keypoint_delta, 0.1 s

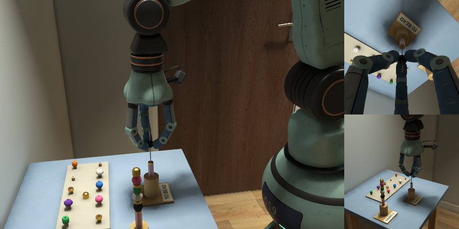R -47 302 601, 0 100 0, 29 0 -96, 10, tips 0 -13 146, 12 7 146, -12 6 146. Camera 434, 0 38 93, 100 0 0

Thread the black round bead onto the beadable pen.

R500519500503500490497500510t500505497i493496496m506496496
